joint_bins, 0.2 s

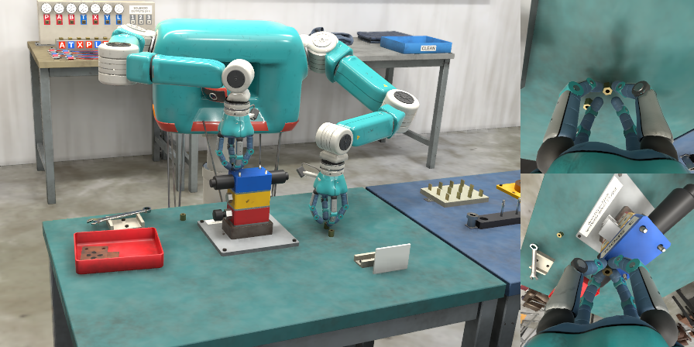R joints 89 29 -73 84 -88 90 -114, 472 -45 180, 0 0 -100, 99 10 0, 7, tips 0 -10 122, 11 0 123, 0 11 123, -11 0 122. L joints 57 43 -62 94 69 -89 57, 463 202 27, -2 2 -100, -100 2 2, 22, tips 0 18 123, 18 0 123, 0 -18 123, -18 0 123. Torso joints 470. Base. Camera 1977 -307 707, -92 20 -34, 19 98 5

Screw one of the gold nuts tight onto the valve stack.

129 128 127 128 129 128 219 0 128 128 128 128 128 128 128 128 128 128 128 128 125 126 126 125 125 131 127 30 128 124 128 125 128 128 128 131 128 132 128 128 128 128 128 128
